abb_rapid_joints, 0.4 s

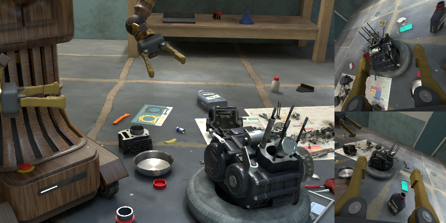R joints 80 37 36 109 86 -52 -25, 374 -45 456, 37 93 -7, 93 -37 5, 100. L joints 120 80 -18 130 -63 60 120, 293 382 428, 87 -11 -47, -27 -92 -28, 100. Torso joints 18. Camera 1202 -466 791, -67 63 -39, 68 73 2
T_ROB_R: MoveAbsJ [79.8,36.6,36.4,108.5,86.1,-51.5,-25.5], vmax, fine, tool0;
T_ROB_R: g_MoveTo 100.0;
T_ROB_L: MoveAbsJ [119.8,80.4,-17.7,129.8,-63.5,60.3,119.8], vmax, fine, tool0;
T_ROB_L: g_MoveTo 100.0;
Set_torso [18.5];

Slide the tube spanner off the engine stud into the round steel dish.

T_ROB_R: MoveAbsJ [79.9,36.6,36.4,108.5,86.1,-51.5,-25.4], vmax, fine, tool0;
T_ROB_L: MoveAbsJ [114.8,65.9,3.6,123.5,-20.9,46.2,115.9], vmax, fine, tool0;
